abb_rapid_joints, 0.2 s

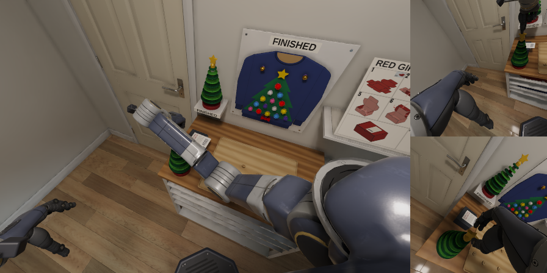R joints -16 46 -17 65 -24 -98 68, 602 -79 311, 0 0 -100, 70 -71 0, 24, tips 14 27 125, 24 66 125, 7 66 125, -10 40 60, -22 40 54. L joints -62 -44 89 134 61 -81 14, 332 273 366, 0 -26 -97, -100 0 0, 96, tips 15 12 123, 21 -106 124, 4 -106 125, -13 -107 122, -28 -104 102. Torso joints 818. Base. Head -22 50. Camera 105 -26 855, 59 -24 -77, -37 -93 0
T_ROB_R: MoveAbsJ [-15.7,46.4,-16.7,65.3,-23.6,-98.5,68.2], vmax, fine, tool0;
T_ROB_R: g_MoveTo 23.6;
T_ROB_R: Set_thumb [14.3,27.2,124.5];
T_ROB_R: Set_index [24.3,65.6,125.4];
T_ROB_R: Set_middle [6.8,65.9,125.4];
T_ROB_R: Set_ring [-9.7,40.4,60.0];
T_ROB_R: Set_little [-21.6,39.6,54.3];
T_ROB_L: MoveAbsJ [-62.4,-44.4,89.2,134.5,61.1,-80.7,13.6], vmax, fine, tool0;
T_ROB_L: g_MoveTo 96.0;
T_ROB_L: Set_thumb [15.1,12.0,123.1];
T_ROB_L: Set_index [21.1,-105.7,124.2];
T_ROB_L: Set_middle [4.0,-106.2,125.3];
T_ROB_L: Set_ring [-12.5,-106.9,121.5];
T_ROB_L: Set_little [-28.1,-104.4,102.2];
Set_torso [818.5];
Set_base [0.0,0.0,0.0];
Set_head [-22.0,50.0];

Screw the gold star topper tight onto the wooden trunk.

T_ROB_R: MoveAbsJ [-8.1,40.6,-20.0,76.0,-13.1,-88.5,44.0], vmax, fine, tool0;
T_ROB_R: g_MoveTo 25.2;
T_ROB_R: Set_thumb [14.4,26.1,124.5];
T_ROB_R: Set_index [24.5,66.9,125.5];
T_ROB_R: Set_middle [6.8,66.8,125.5];
T_ROB_R: Set_ring [-9.8,40.4,62.1];
T_ROB_R: Set_little [-21.4,39.6,55.8];
T_ROB_L: MoveAbsJ [-62.7,-44.5,89.4,134.3,61.2,-80.8,13.6], vmax, fine, tool0;
